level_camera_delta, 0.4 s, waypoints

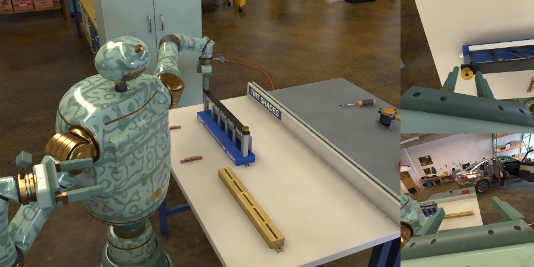R -255 547 741, 92 7 40, 40 -3 -92, 110. L 17 841 1892, 0 100 1, 4 1 -100, 39. Base. Camera 1025, -1 51 86, 100 2 0

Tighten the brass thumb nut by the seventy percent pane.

R500500500 L500500500500393499500 B500500500
